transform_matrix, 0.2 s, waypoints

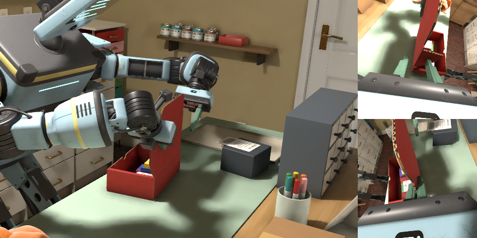R 605 -71 149, -17 74 -65, 98 21 -2, 2. L 563 111 147, 13 -76 -64, -98 -19 3, 44. Base. Camera 1267 -1124 622, -48 82 -31, 85 52 6
right matrix: -0.117 0.978 -0.174 0.605 0.640 0.209 0.740 -0.071 0.760 -0.025 -0.650 0.149; gripper: 0.002
left matrix: 0.145 -0.981 0.128 0.563 -0.626 -0.192 -0.756 0.111 0.766 0.030 -0.642 0.147; gripper: 0.044
base: 0.000 0.000 0.000

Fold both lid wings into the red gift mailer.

right matrix: -0.105 0.982 -0.157 0.606 0.641 0.188 0.745 -0.070 0.761 -0.022 -0.649 0.149; gripper: 0.001
left matrix: 0.147 -0.981 0.129 0.564 -0.626 -0.193 -0.755 0.089 0.766 0.030 -0.642 0.146; gripper: 0.034
